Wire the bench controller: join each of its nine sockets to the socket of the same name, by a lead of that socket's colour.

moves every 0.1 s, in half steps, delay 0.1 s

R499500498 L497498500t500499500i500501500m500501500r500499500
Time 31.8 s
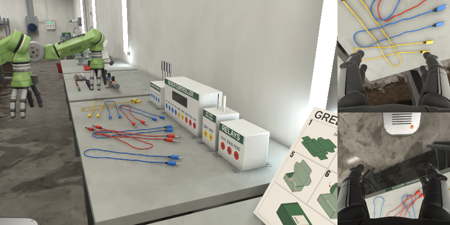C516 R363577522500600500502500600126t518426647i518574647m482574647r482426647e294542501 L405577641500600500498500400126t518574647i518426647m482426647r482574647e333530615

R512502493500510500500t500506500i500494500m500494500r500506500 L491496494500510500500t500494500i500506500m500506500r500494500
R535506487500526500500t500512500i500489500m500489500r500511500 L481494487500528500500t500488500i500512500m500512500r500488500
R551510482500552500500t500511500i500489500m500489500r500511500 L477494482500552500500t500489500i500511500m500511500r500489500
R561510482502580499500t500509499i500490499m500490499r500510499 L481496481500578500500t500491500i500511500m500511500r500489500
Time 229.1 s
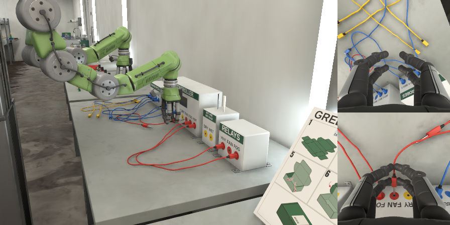C516 R502598553500600500464500593000t518494648i518508648m482512646r482489646e439552511 L439575652500600500536500593023t518519647i518481647m482481647r482519646e387535599

R506504501502500496500
R506502501
R506500501
R508498501
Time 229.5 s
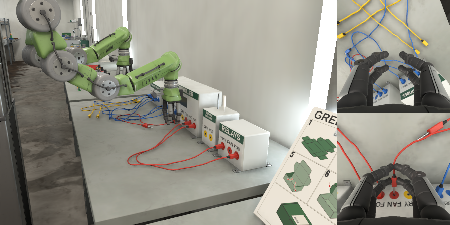C516 R503599554502600501464500593000t518494648i518508648m482512646r482489646e439552511 L439575652500600500536500593023t518519647i518481647m482481647r482519646e387535599

R507496500
R506494498
R504492499
hold
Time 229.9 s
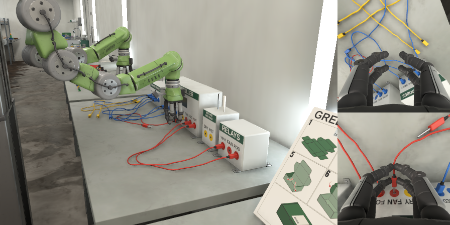C516 R505599554501600501464500593000t518494648i518508648m482512646r482489646e441551512 L439575652500600500536500593023t518519647i518481647m482481647r482519646e387535599

R500496497
hold
hold
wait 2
R504498502t500532478i500457467m500460473r500540472
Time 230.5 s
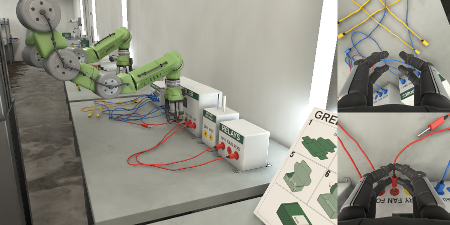C516 R505598554501600501464500593000t518494648i518507648m482512646r482489646e441551512 L439575652500600500536500593023t518519647i518481647m482481647r482519646e387535599

R510498503t500538471i500451455m500453462r500547461
R516498505t500538470i500450454m500452461r500547460
R519496506
R519496506t500537471
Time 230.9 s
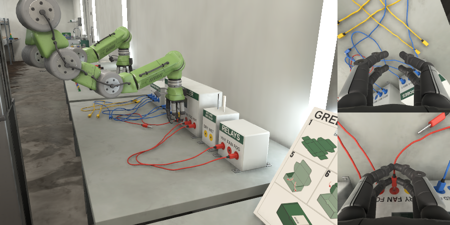C516 R507598555501600500464500593000t519495647i518507647m482512646r482490646e443550513 L439575652500600500536500593023t518519647i518481647m482481647r482519646e387535599

R518498504
R522496506
R525496507
R519496506
